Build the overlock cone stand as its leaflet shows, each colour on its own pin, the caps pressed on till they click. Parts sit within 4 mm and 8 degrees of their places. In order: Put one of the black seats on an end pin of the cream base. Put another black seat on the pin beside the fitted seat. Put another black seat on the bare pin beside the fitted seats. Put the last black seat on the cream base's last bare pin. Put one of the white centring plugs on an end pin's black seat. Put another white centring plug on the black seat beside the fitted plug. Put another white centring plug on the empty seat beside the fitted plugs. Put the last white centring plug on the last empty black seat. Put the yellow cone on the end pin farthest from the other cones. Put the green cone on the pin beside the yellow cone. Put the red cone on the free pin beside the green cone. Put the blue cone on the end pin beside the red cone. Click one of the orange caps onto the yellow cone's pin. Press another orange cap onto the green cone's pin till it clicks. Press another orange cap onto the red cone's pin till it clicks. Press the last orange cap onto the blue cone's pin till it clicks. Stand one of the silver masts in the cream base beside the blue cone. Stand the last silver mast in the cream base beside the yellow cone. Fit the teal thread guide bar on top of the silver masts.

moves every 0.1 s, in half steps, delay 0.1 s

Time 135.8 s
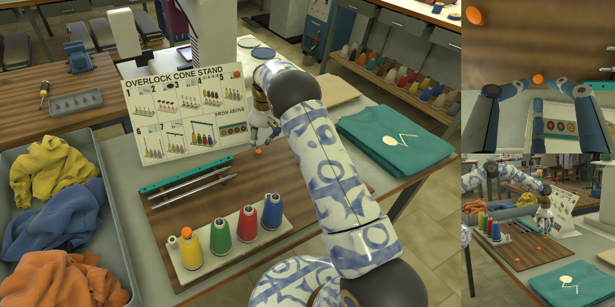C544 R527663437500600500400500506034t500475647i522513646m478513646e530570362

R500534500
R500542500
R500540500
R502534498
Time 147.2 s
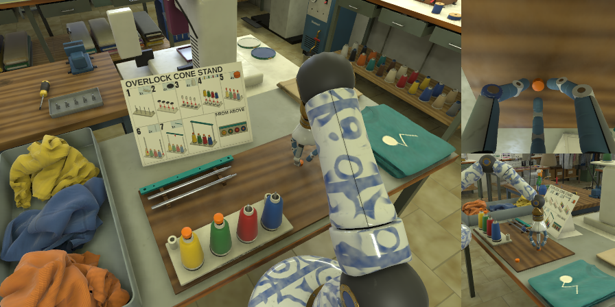C544 R562671423500600500400500505034t500475647i522513647m478512646e542561360

hold
R500504500
R500500500
hold
Rt500503500i498499500m502499500
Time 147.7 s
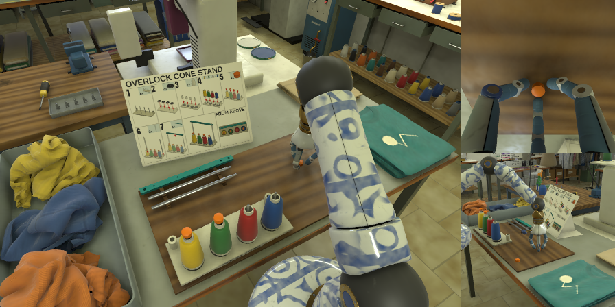C544 R562674423500600500400500505034t500475647i522513647m478512646e542563361

Rt500509500i493496500m507496500
Rt500505500i496498500m503498500
Rt500505498i494497498m506497498
Rt500502500i498499500m502499500
Rt500504500i496498500m504498500
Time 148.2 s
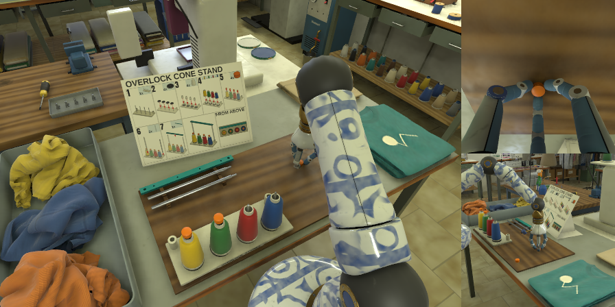C544 R562674423500600500400500505023t500481646i517510646m483510646e542563361

Rt500499500i499500500m501500500
Rt500503498i495497497m505497497
Rt500506496i492495495m509495495
Rm508495496
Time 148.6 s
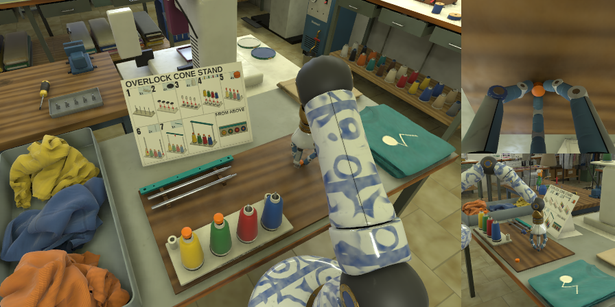C544 R562674423500600500400500505020t500482646i516509646m484509646e542563361

R500496498
R496472494
R489446485
R470438458
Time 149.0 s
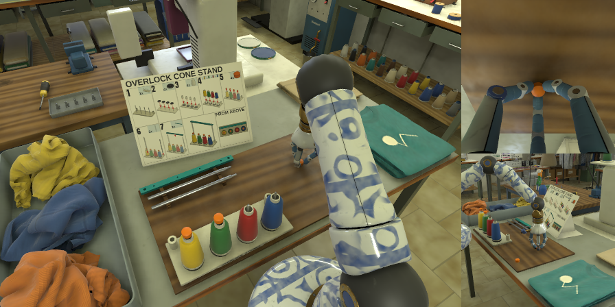C544 R562672423500600500400500505018t500483645i515508645m485508646e542561360

R450442434e465434439
R439448421e462434429
R437452417e468438426
R439454417
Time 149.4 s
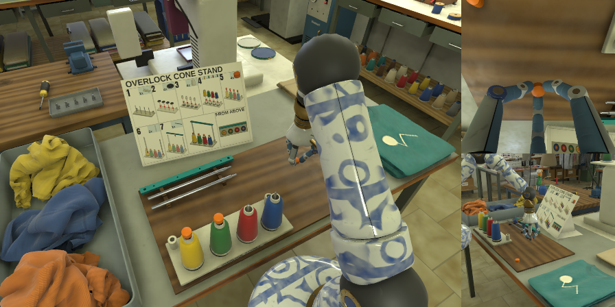C544 R553660410500600501400500506018t500483645i515508645m485508646e536547347

R439454417
R437454415
R437454415
R437454417
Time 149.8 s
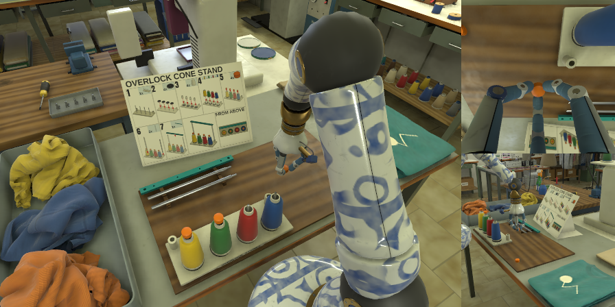C544 R540650392500600501400500506018t500483645i515508645m485508646e533535329

R437452415
R437452415
R437454415
R437454417
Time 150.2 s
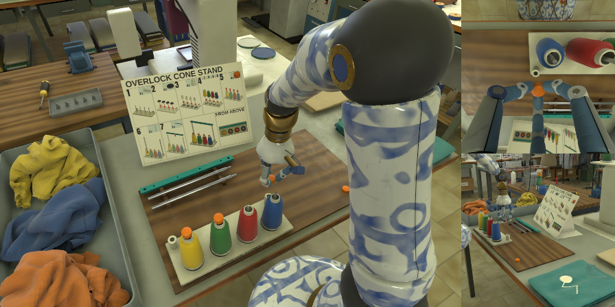C544 R527640374500600501400500506018t500483645i515508645m485508646e538526311

R439454419
R448460430
R459470445
R475482468
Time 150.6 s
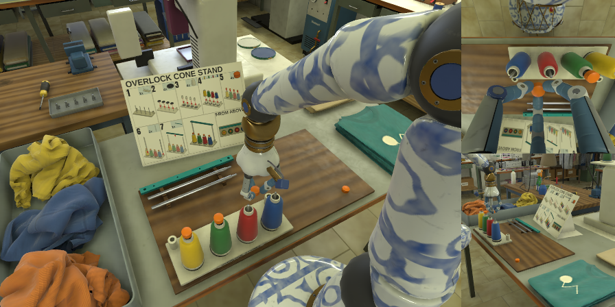C544 R515631357500600501400500506018t500483645i515508645m485508646e549522298

hold
hold
hold
R500518500498500502500
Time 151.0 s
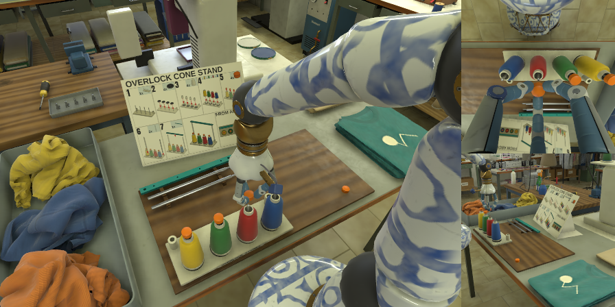C544 R512629353500600500400500506018t500483645i515508645m485508646e551522297

R500534500
R498530500
R500516500
R500510500
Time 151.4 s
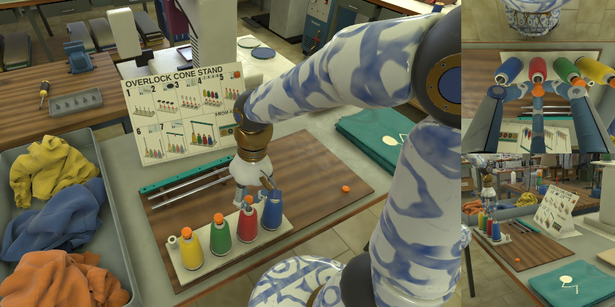C544 R512634353499600499400499506018t500483645i515508645m485508646e548522299

R500512500
R500514500
R500512500
hold
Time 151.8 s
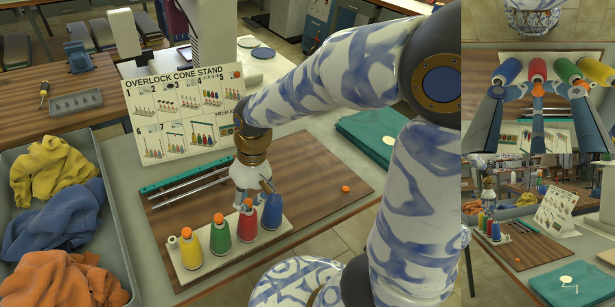C544 R512636353499600499400499506018t500483645i515508645m485508646e546523300

hold
hold
R500504500t500510496i488493494m513492493
R500510500t500515492i481489488m520488487
R500516500
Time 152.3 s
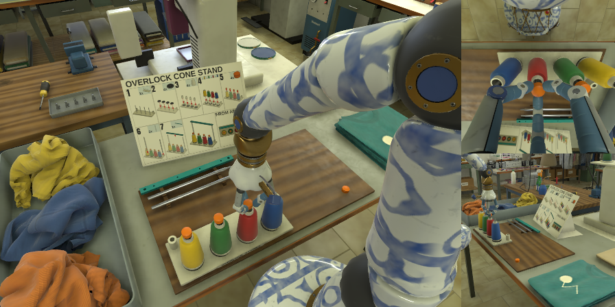C544 R512637353499600500400499506018t500483645i515508645m485508646e545523300

R502518500t500515492i481489488
R502516500m519490488
R500510500i481490489
R500502500i481491490
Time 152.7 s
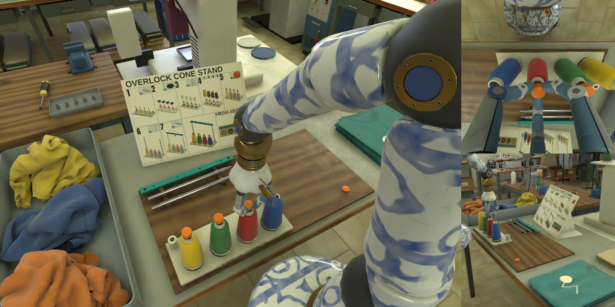C544 R512639353499600500400499506016t500484645i515507644m486507644e543523301

R500494500
R500492500
R500492498
R500492498
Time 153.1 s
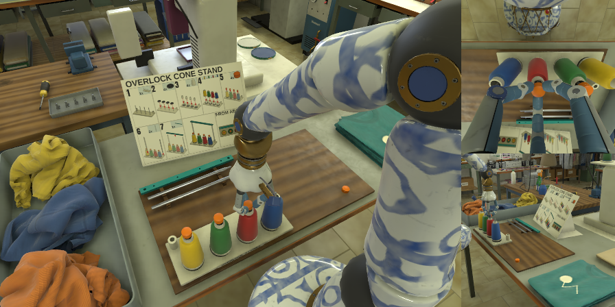C544 R512639353499600499400499506017t500484645i515508645m486508645e544523300

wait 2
R500494500t500508497i490495495m511494495
Rt500501500i500500501m501500500
Rt500499500i501500500m499500500
Rt500499499i501501499m499501499
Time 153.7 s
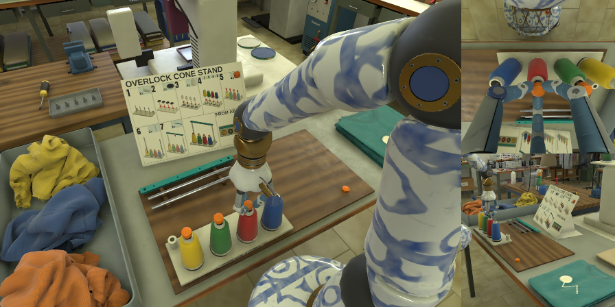C544 R512638353499600499400499506019t500483646i515508646m484508646e545523300

Rt500498499i501501499m499501499
Rt500498499i502501499m498501499
Rt500497500i503502500m497502500
Rt500497500i503502500
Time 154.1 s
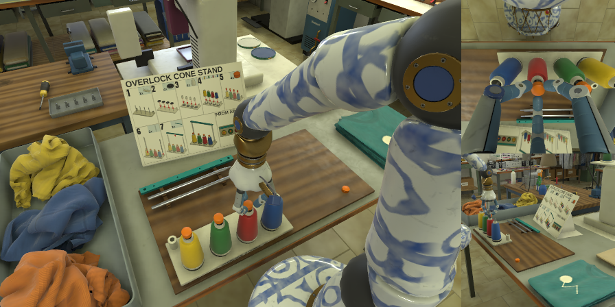C544 R512638353499600500400499506024t500480645i517509645m482509645e545523300

Rt500497501i503502501m497502501
Rt500497501i503502501m498502501
R502486502m498502501
R508460503t500498501
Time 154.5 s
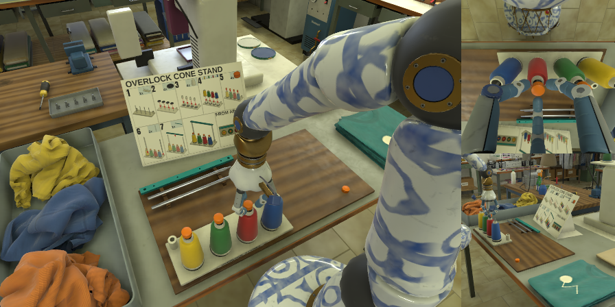C544 R512637353499600499400499506032t500476646i521512646m479511646e545523300

R529450512
R560458527
R584476541
R594496544
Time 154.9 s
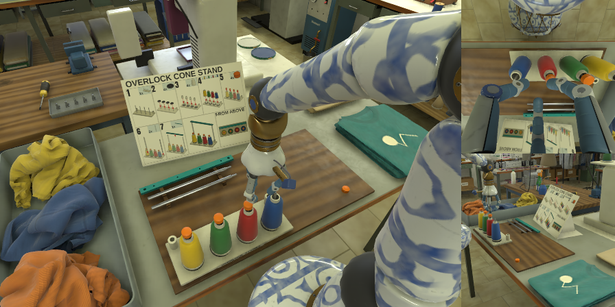C544 R520628357499600500400499506034t500475647i522512646m478512646e552522297

R596514544
R596524544
R594530544
R592536543e460512551
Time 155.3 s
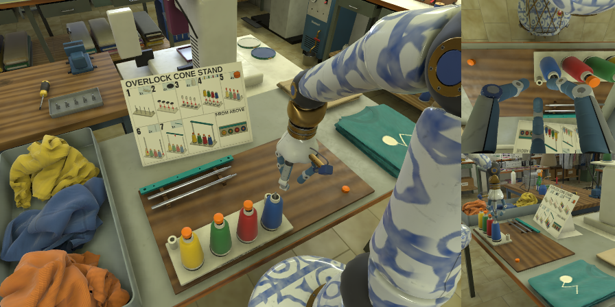C544 R541631367498600499400498506034t500475647i522512646m478512646e552522300

R590542543
R588548543
R590552543
R588556541
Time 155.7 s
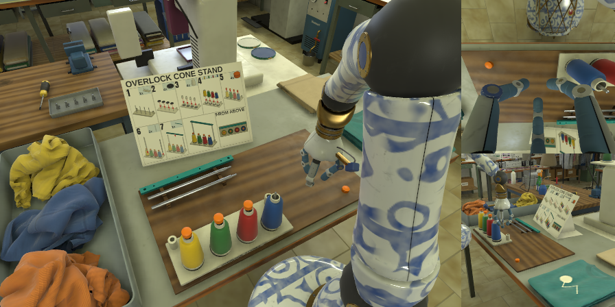C544 R559641376498600499400499506034t500475647i522512646m478512646e543526314

R586556539
R584558539502500498500
R584558539
R586558539
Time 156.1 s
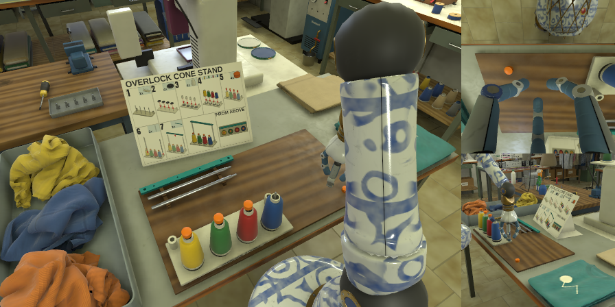C544 R577652385499600499400499506034t500475647i522512646m478512646e544534332

R577552536e534548565
R563544529
R542530519
R521514508
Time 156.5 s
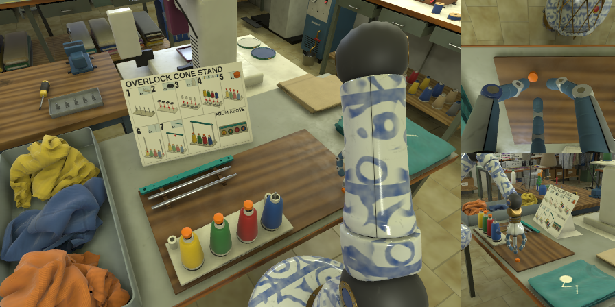C544 R592662392499600499400499506034t500475647i522512646m478512646e551544347

hold
hold
R500518500
R500536500
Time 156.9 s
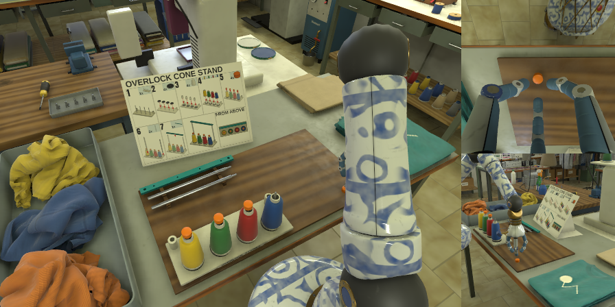C544 R593664393500600500400500506034t500475647i522512646m478512646e553546349

R500542500
R500540500
R500534500
R500524500
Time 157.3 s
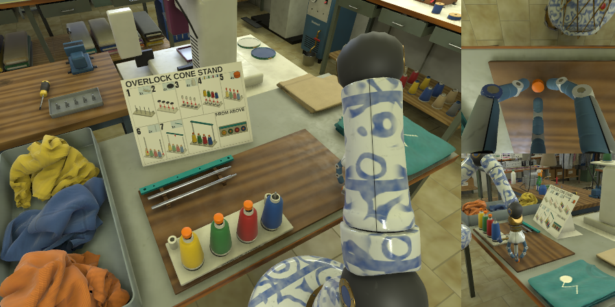C544 R594673393500600499400500506034t500475647i522512646m478512646e555550353

hold
R500502498
hold
R500500500
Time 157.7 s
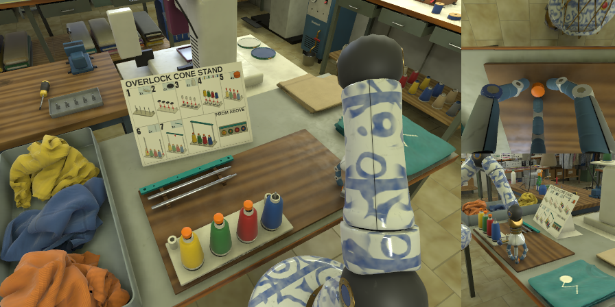C544 R594675393500600500400500506034t500475647i522512646m478512646e556551354

Rt500503500i498499500m502499500
Rt500509500i493496500m506496500
Rt500505500i497498500m503498500
Rt500504498i494497498m506497498
Rt500502500i499499500m501500500
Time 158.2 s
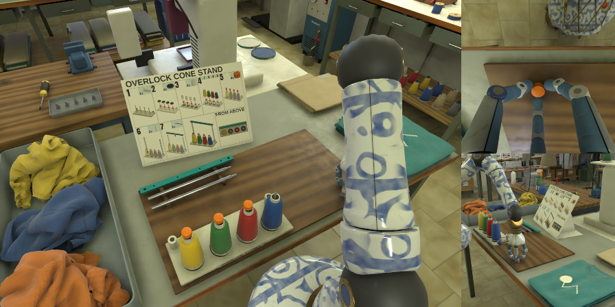C544 R594675393500600500400500506024t500481647i518510646m482510646e556551354

Rt500504501i497498501m503498501
Rt500499500i500501500m500500501
Rt500502498i496498498m505497498
Rt500505496i492495495m509495494
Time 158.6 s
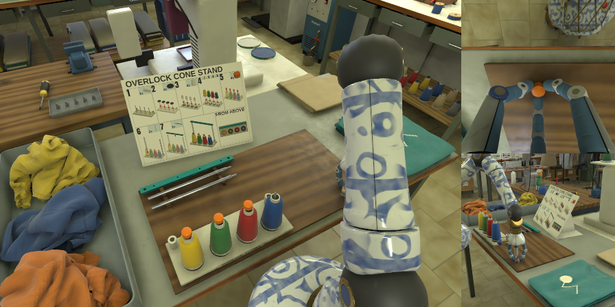C544 R594675393500600500400500506021t500482647i516509646m483510647e556551354

Rm508495495
R500494500t500506497i492496496
R494472499t500506498
R483448493m507496497
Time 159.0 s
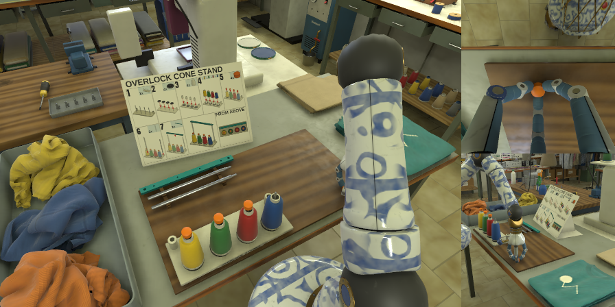C544 R593674393500600500400500506018t500483645i515508645m485509645e556551354

R456436480e460452453
R431436468e447446440
R414440461
R412446457
